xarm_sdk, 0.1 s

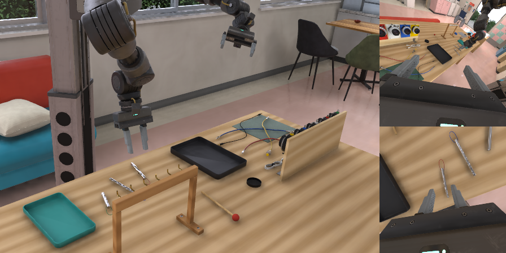R 251 -424 81, 22 -22 -95, -79 -61 -4, 40. L 539 82 294, -10 -94 -34, -98 4 18, 110. Camera 481 -1508 678, -6 90 -42, 99 10 7
right.set_servo_cartesian([251.1, -424.3, 80.6, -177.8, -18.0, -53.2])
right.set_gripper_position(307)
left.set_servo_cartesian([539.1, 82.4, 293.9, 151.5, -67.6, -65.5])
left.set_gripper_position(850)

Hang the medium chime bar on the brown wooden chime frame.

right.set_servo_cartesian([253.1, -429.5, 67.3, -179.8, -23.1, -53.2])
left.set_servo_cartesian([538.4, 82.4, 294.5, 151.6, -67.6, -65.6])
